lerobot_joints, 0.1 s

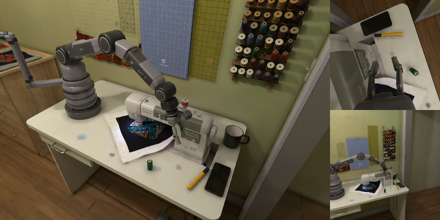R joints -37 65 57 3 35 -4, 528 409 154, 29 25 -92, 64 -77 -1, 35. Camera 1042 178 690, -77 24 -58, 29 96 2
{"j1.pos": -37.3, "j2.pos": 65.3, "j3.pos": 57.2, "j4.pos": 2.6, "j5.pos": 35.2, "j6.pos": -4.4, "grip.pos": 39}

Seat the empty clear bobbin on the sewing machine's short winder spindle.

{"j1.pos": -36.5, "j2.pos": 73.7, "j3.pos": 48.3, "j4.pos": 1.1, "j5.pos": 38.3, "j6.pos": -1.7, "grip.pos": 39}
